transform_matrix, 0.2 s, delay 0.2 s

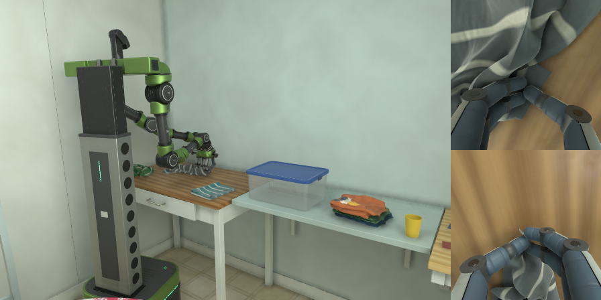R 492 -306 827, -7 3 -100, -92 38 7, 0, tips 0 -5 141, 12 6 144, -12 6 144. L 621 -175 795, -14 2 -99, 99 -10 -14, 0, tips 0 6 142, 12 -8 145, -12 -7 145. Base. Camera -1444 -1244 1400, 90 38 -20, 38 -92 -2
right matrix: -0.377 -0.924 -0.065 0.492 -0.926 0.376 0.031 -0.306 -0.004 0.072 -0.997 0.827; gripper: 0.000; thumb: 0.000 -0.005 0.141; index: 0.012 0.006 0.144; middle: -0.012 0.006 0.144
left matrix: 0.103 0.985 -0.137 0.621 0.995 -0.101 0.016 -0.175 0.002 -0.138 -0.990 0.795; gripper: 0.000; thumb: 0.000 0.006 0.142; index: 0.012 -0.008 0.145; middle: -0.012 -0.007 0.145
base: 0.000 0.000 0.000

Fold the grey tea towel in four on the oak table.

right matrix: -0.377 -0.924 -0.066 0.492 -0.926 0.376 0.031 -0.306 -0.004 0.072 -0.997 0.827; thumb: 0.000 0.010 0.133; index: 0.012 -0.008 0.137; middle: -0.012 -0.008 0.137
left matrix: 0.103 0.985 -0.139 0.619 0.995 -0.101 0.017 -0.174 0.003 -0.140 -0.990 0.795; thumb: 0.000 0.006 0.145; index: 0.012 -0.004 0.146; middle: -0.012 -0.004 0.146
